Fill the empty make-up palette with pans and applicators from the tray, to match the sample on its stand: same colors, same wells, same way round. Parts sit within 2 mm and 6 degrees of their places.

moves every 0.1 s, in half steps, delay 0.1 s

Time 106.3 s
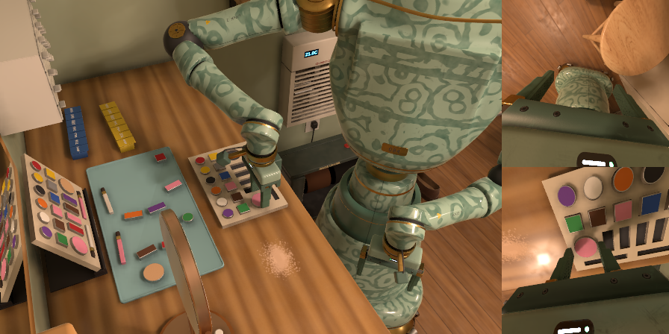C544 R505705432500600500460501591046e462632488 L584744400501600499407501536110e649688431

R430480453502506500481
R421484450500506500500
R419488450498506502500
R419492450500506502500
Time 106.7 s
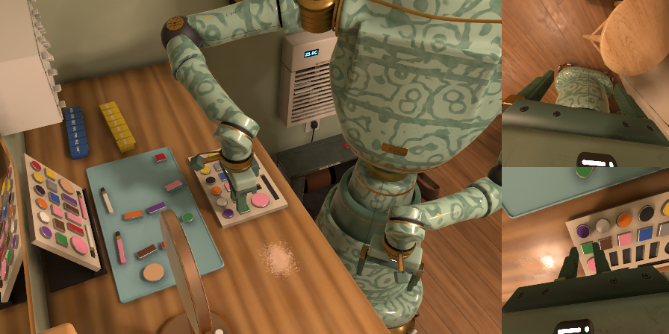C544 R490701422501600500464500593027e461629486 L584744400501600499407501536110e649688431

R421496448500506500500
R421502448500506500500
R419506448498506502500
R424510452498506502500
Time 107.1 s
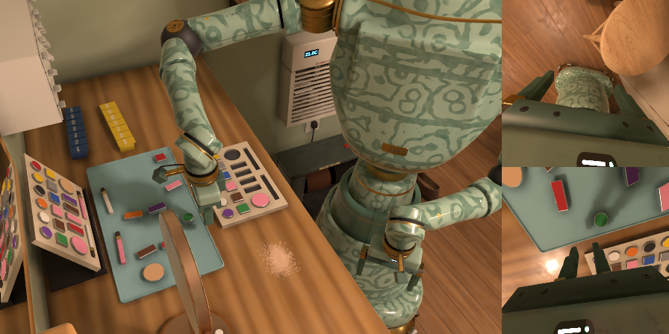C544 R473701410501600501468500595027e462630479 L584744400501600499407501536110e649688431

R432514457500506502500
R449516469500506502500
R464516478498506502500
R481510488
